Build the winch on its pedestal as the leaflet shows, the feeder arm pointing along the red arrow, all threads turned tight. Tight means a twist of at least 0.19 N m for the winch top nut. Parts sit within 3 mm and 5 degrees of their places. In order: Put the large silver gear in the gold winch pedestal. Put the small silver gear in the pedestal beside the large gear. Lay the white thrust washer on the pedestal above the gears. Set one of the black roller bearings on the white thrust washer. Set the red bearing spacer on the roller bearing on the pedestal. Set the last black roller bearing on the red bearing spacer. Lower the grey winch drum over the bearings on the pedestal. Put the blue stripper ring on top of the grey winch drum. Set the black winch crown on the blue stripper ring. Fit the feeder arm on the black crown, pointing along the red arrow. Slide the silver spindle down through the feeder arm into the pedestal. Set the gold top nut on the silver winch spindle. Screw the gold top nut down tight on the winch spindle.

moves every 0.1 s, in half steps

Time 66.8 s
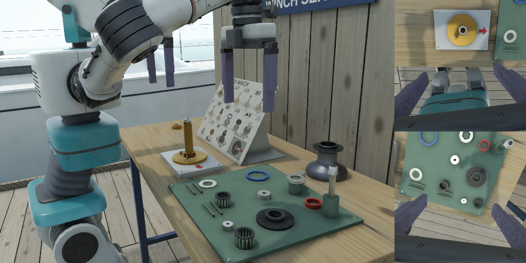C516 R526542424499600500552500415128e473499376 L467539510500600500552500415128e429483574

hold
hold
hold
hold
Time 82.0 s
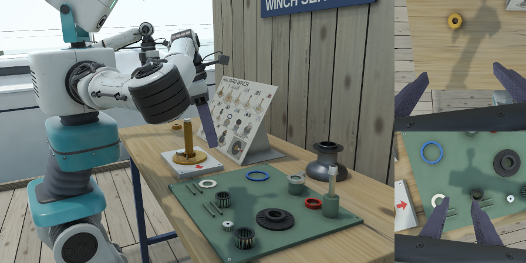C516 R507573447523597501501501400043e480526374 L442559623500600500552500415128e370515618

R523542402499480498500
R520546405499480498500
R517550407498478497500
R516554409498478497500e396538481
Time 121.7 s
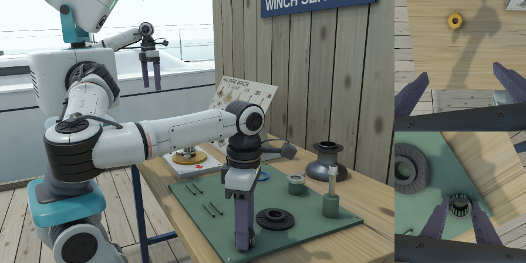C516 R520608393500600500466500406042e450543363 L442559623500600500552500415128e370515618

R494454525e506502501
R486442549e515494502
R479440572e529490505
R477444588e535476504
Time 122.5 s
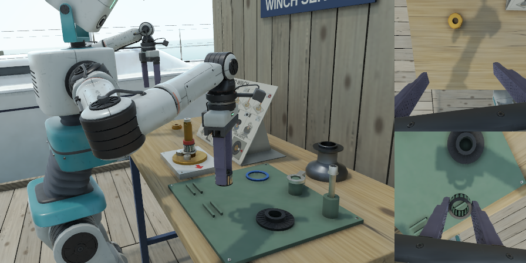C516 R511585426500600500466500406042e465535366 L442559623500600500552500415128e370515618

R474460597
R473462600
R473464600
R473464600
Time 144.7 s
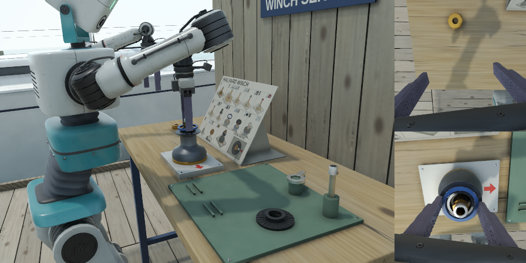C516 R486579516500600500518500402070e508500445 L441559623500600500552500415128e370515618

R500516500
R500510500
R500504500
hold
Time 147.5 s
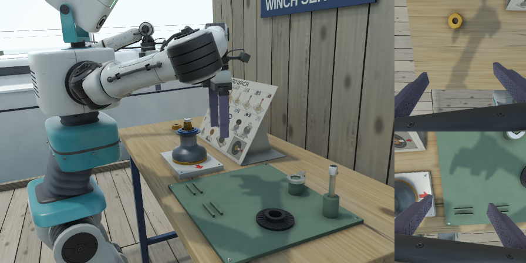C516 R513570466500600501518501402109e498511394 L441559623500600500552500415128e370515618

R545544415
R546546416
R546548416
R545548417
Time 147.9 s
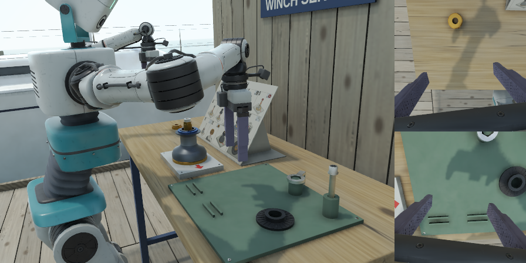C516 R523581447500600501518501402109e489521382 L441559623500600500552500415128e370515618

R545550417
R545550417
R545550417
R544550420
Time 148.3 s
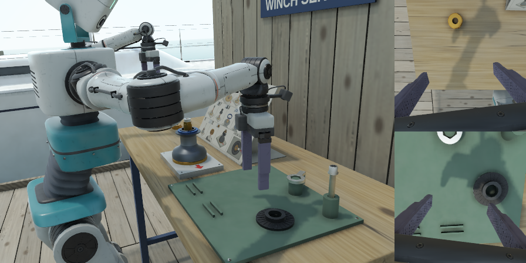C516 R532592429500600501518501402109e481527375 L441559623500600500552500415128e370515618

R542548421
R536542433
R527532450
R519522467
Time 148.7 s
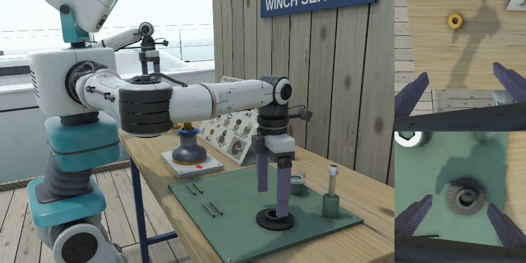C516 R539600416500600500518500402109e478529373 L442559623500600500552500415128e370515618

R512514478
R505506490
hold
hold
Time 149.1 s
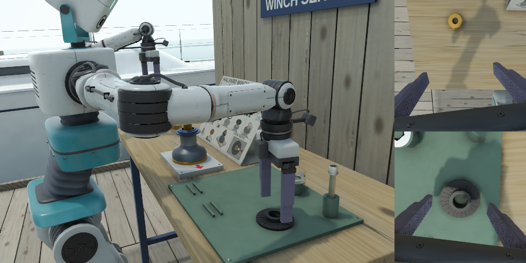C516 R540602414500600500518500402109e477529372 L441559623500600500552500415128e370515618

hold
hold
R501522502
R501542502
R502542499
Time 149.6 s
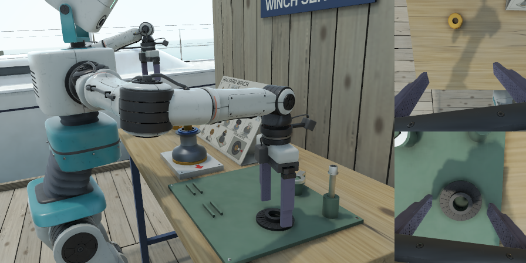C516 R540606414500600500518500402109e478529373 L441559623500600500552500415128e370515618

R502530499
R500514500
R498504501
hold
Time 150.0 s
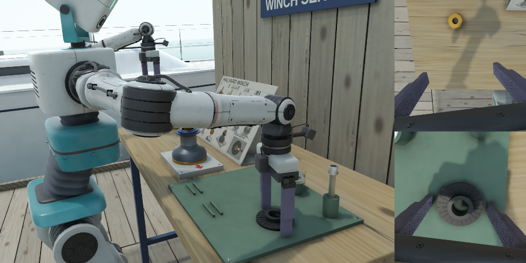C516 R541610414501600500518500402109e479529373 L441559623500600500552500415128e370515618

R500500500
R500500500501500502470
hold
hold
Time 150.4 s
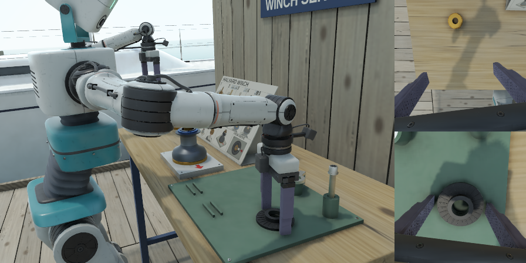C516 R541610414500600501518501402091e479529373 L442559623500600500552500415128e370515618

hold
hold
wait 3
R495480510
R487458525
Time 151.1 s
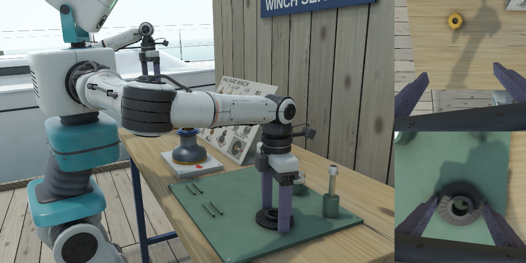C516 R540609415500600501518501402089e479529373 L442559623500600500552500415128e370515618

R475444547
R463440568
R457440582
R455442585
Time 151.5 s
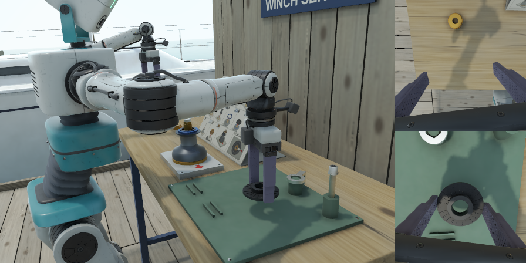C516 R533596428501600500518500402089e480528374 L441559623500600500552500415128e370515618

R453444587
R452446589
R452450589
R452452589e544470543
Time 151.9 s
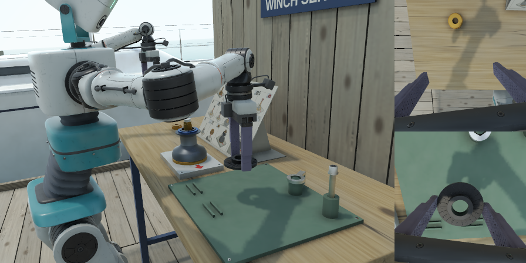C516 R523584448500600500518500402089e489524381 L442559623500600500552500415128e370515618

R452452589e545464549
R452454589e546458561
R452456592
R452456592
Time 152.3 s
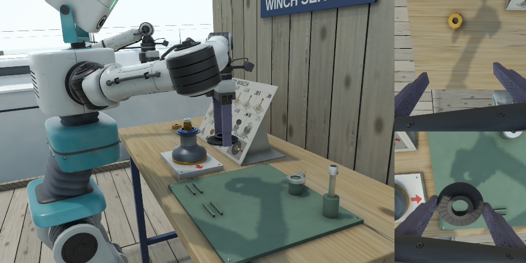C516 R512574467500600500518500402089e499516394 L441559623500600500552500415128e370515618

R450458593
R450462593
R451464595e526456590
R449466596e519456594
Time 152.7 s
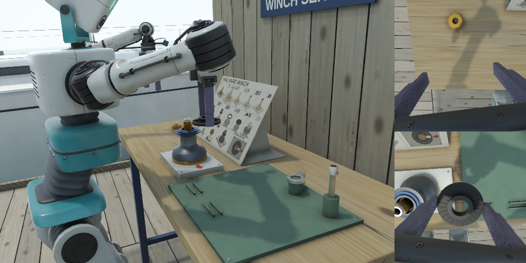C516 R502565488500600500518500402089e507506413 L442558623500600500552500415128e370515618

R448472594e513460599
R449482596e506468600
R452498592e502478596
R455514583e498490587
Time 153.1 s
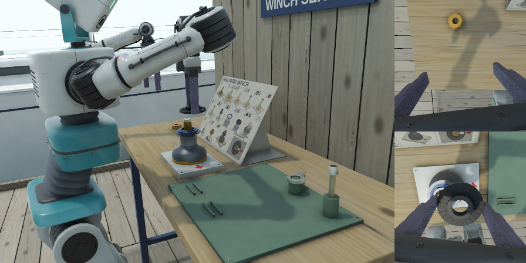C516 R491562508500600500518500402089e508499436 L441559623500600500552500415128e370515618

R470526554
R487530525
R499520506
R500508500
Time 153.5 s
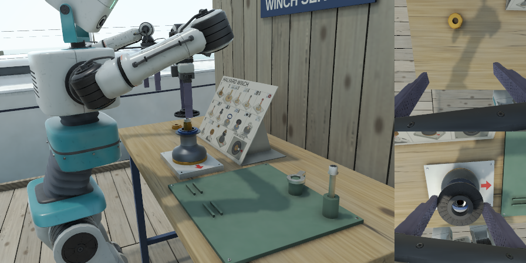C516 R487567516500600500518500402089e508500444 L442559623500600500552500415128e370515618

hold
hold
R502512499
R502524499
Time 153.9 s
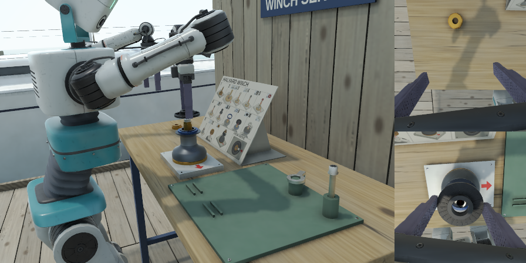C516 R487568516500600501518501402089e509501444 L441558623500600500552500415128e370515618

R500528500
R500526500
R500528500
R500530500
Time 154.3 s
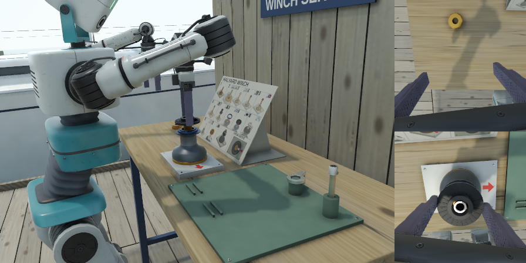C516 R487574516500600501518501402089e510504444 L441559623500600500552500415128e370515618

R500528500
R500524500
R500514500
hold
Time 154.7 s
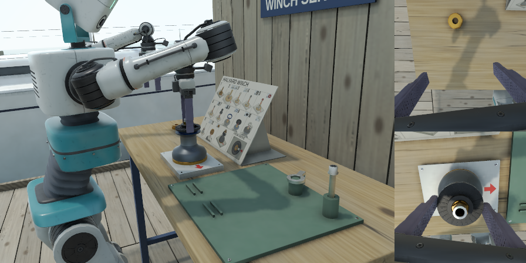C516 R487579516500600501518501402089e510506445 L442559623500600500552500415128e370515618

hold
R500500500500500500512
hold
hold
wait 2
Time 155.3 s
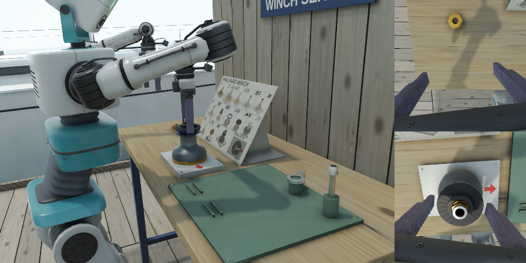C516 R487579516500600501518501402101e510506445 L441559623500600500552500415128e370515618

hold
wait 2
R503478501
R510456501
R532448494500498500500e494478480
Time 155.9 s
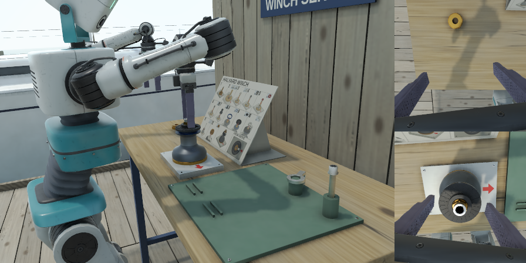C516 R488573516500600501518501402101e510504444 L441559623500600500552500415128e370515618

R558454483500494500500e498486466
R577472465500494500500e503504448
R587492447500494500500e504514439
R588508437500494500500e502520432
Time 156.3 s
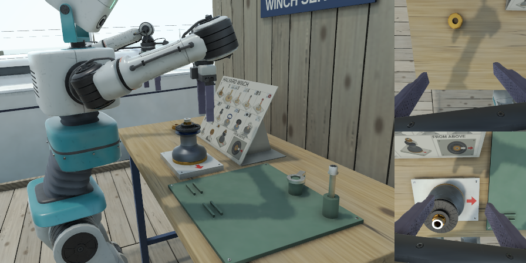C516 R505568507499600501523501403101e510504433 L442559623500600500552500415128e370515618

R587516436499492498500e500522436
R583522433499492498500e498526440
R583524433499494498500e495526444
R581528430499494498500e493524448
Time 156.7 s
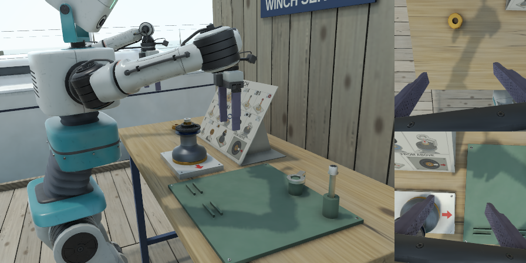C516 R524573492500600501528501404101e509510420 L441559623500600500552500415128e370515618

R579532431499494498500e492524453
R577532430499494498500e492522460
R576534429500494500500
R576536429500492500500
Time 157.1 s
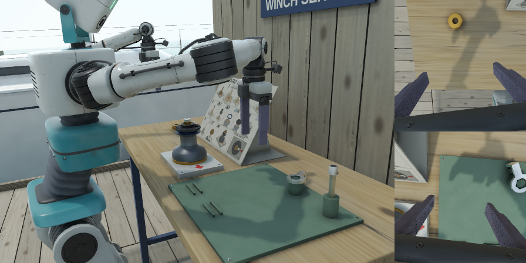C516 R540581477499600501533501405101e507515410 L441559623500600500552500415128e370515618

R573536428499492498500
R572536426499494498500
R569538426499494498500
R564538422499494498500
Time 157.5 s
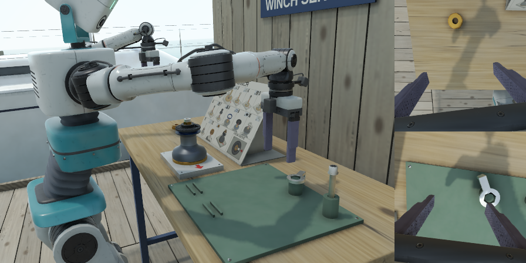C516 R555589460499600500538501407101e506520405 L442558623500600500552500415128e370515618

R555536423499494498500e495510484
R538528433499494498500
R518520451
R506510475
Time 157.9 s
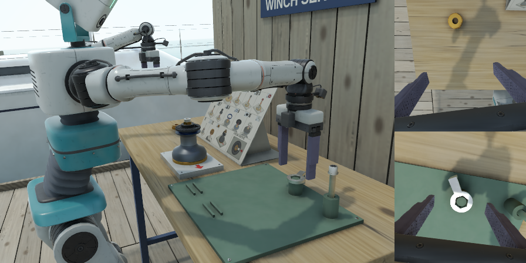C516 R562594447499600500541501409101e504522401 L442559623500600500552500415128e370515618

R500502493
hold
hold
R501514502500502500462
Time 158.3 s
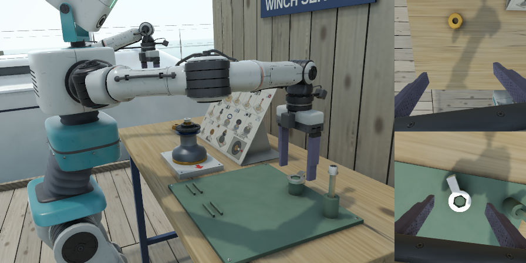C516 R562595447500600500540500409101e504522400 L441559623500600500552500415128e370515618

R501528502500504500500
R498530501
R498522501
R500512500
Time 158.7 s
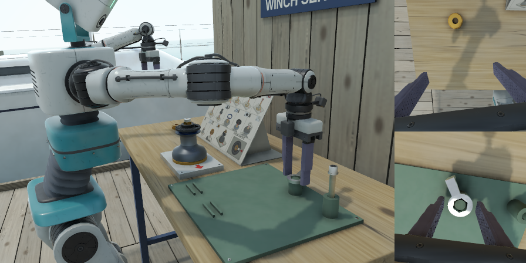C516 R562600447500600500539500408063e504524401 L441559623500600500552500415128e370515618

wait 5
R500500500500500500472
hold
hold
hold
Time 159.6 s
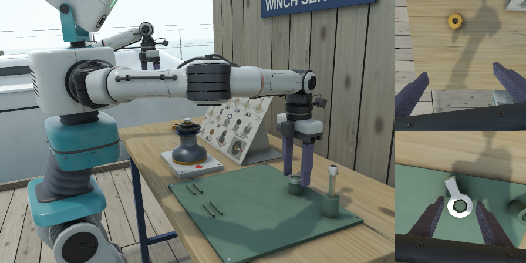C516 R562601447500600500539500408057e504524401 L442559623500600500552500415128e370515618

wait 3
R500500500500500500491
hold
hold
R500474500
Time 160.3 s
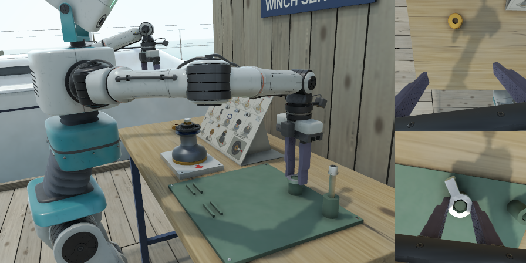C516 R562600447500600500539500408042e504524401 L442559623500600500552500415128e370515618

R498450501500502500500
R491436508500514500500
R480434520500526500500
R456438539500542500500
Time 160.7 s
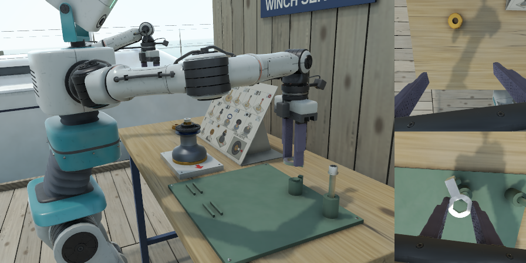C516 R559586450500600500526500403042e503521400 L442559623500600500552500415128e370515618

R436446557500554500500e494474499
R426454566500560500500
R422460571499562503500
R420466572502562503500
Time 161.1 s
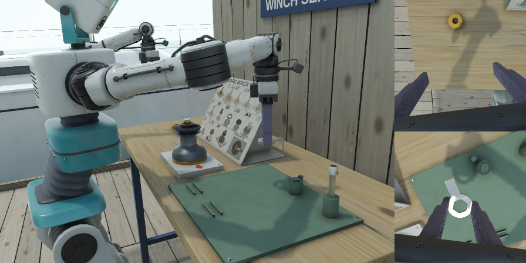C516 R543577465501600499481500402042e503516401 L441558623500600500552500415128e371515618

R420470572501562502500
R420472572501564502500
R419474575501564502500
R419476575501562502500e513468546
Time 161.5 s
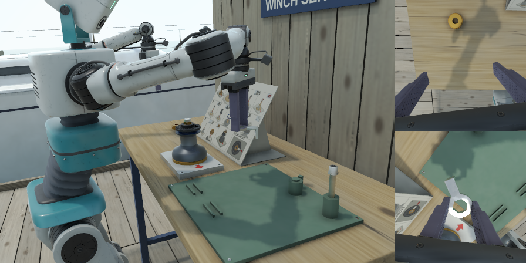C516 R525571481500600500438500421042e506512407 L442558623500600500552500415128e371515618

R418478573501562502500e510464550
R417480574501564502500
R417482574501564502500
R418484573502562499500
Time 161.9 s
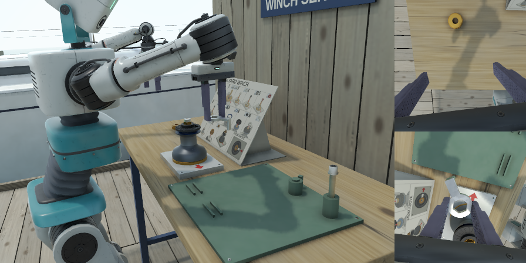C516 R508566497500600499409500458042e508504420 L442559623500600500552500415128e370515618

R418488573502562499500
R418492573501562502500e494460577
R422498571501560502500
R439506557503550501500
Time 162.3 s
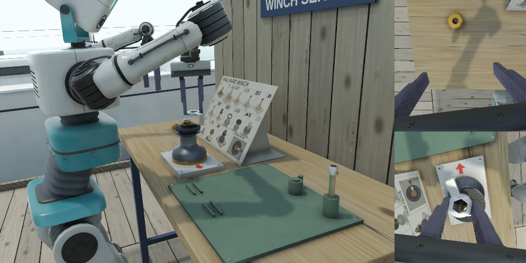C516 R490565512501600499400501501042e507496438 L441559623500600500552500415128e370515618

R458514538503536501500
R480512517501518502500
hold
R500500500
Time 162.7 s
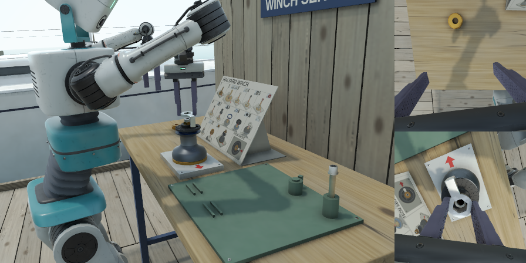C516 R486567516500600500401500513042e506495444 L442559623500600500552500415128e370515618

hold
hold
hold
R502510499500502500500
R501520497
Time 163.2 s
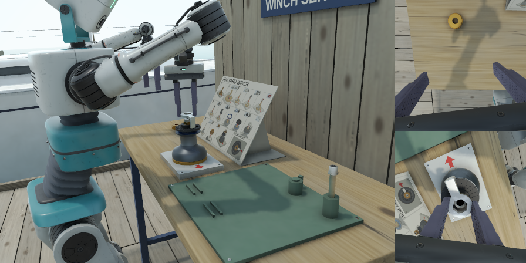C516 R486569516500600500401500513042e506495443 L441559623500600500552500415128e370515618

R499524498
R500522500
R500522500
R500522500
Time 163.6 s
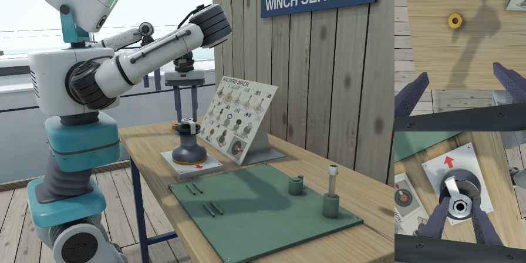C516 R486574516500600500401500513042e507497444 L441559623500600500552500415128e370515618

R500514500
hold
hold
R500500500500500500512
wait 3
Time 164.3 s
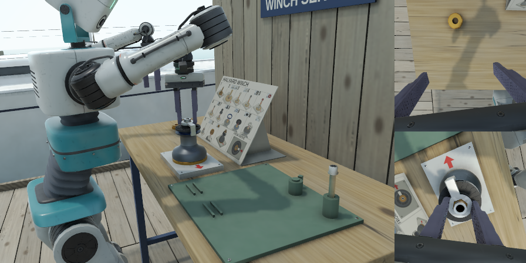C516 R486575516500600500401500513042e508498444 L441559623500600500552500415128e370515618

hold
hold
hold
hold
R500478500
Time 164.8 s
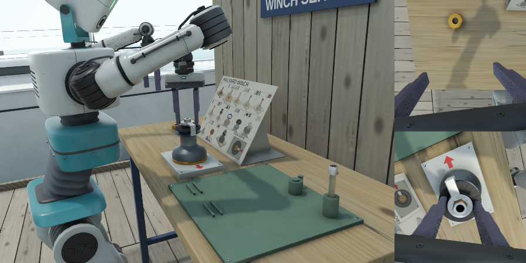C516 R486574516500600500401500513054e508498444 L442559623500600500552500415128e370515618

R502454499
R509446492500494500500
R519452478500486500500
R540464456500480500500e498494444
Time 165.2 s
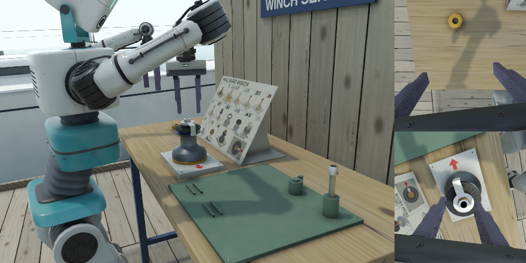C516 R490564512500600501400500507054e507495440 L441559623500600500552500415128e370515618

R558474435500474500500
R568484424500468500500
R570492423499468498500
R570496423497468499500
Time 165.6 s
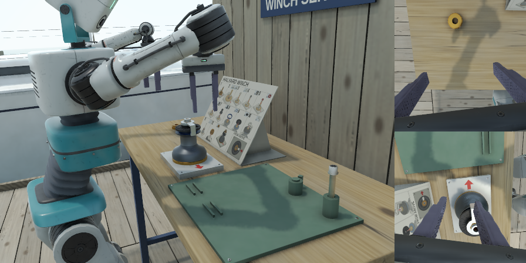C516 R504560496500600501401500484054e507499423 L442559623500600500552500415128e370515618

R572498424497468499500
R571502422499468498500e486524433
R571504422499468498500
R571502422500468500500
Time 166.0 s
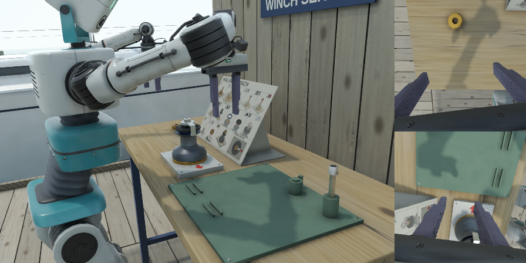C516 R520561479500600501408500461054e504505408 L441559623500600500552500415128e370515618

R571504422498468501500
R571508422497468499500
R572508424499466498500
R572508424499466498500
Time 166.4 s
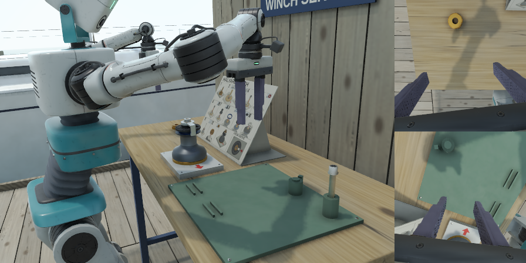C516 R535562462499600501420500439054e501512398 L441559623500600500552500415128e370515618

R570510423499468498500e487510475
R570512423499468498500
R572510424499468498500
R571514422499468498500
